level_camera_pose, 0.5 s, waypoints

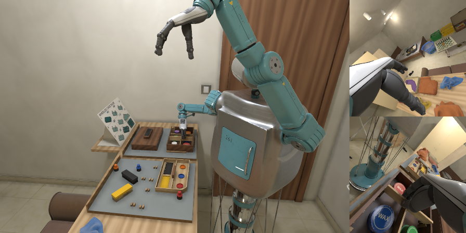R 61 761 1404, 2 100 -4, -12 -3 -99, 0, tips 15 38 124, 23 53 126, 6 53 125. L 2 73 661, -17 98 -10, 83 19 52, 96, tips 15 12 123, 21 -106 124, 4 -106 125. Base. Camera 847, 0 39 92, 100 1 0
R515690601502600496488497401000t500500500i500500500m500500500 L500518415483598490583519552096t500500500i500500500m500500500 B500500500

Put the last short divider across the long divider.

R515692601502600497488497401000t502515494i499490496m499494497 L500518416483598490583519552096
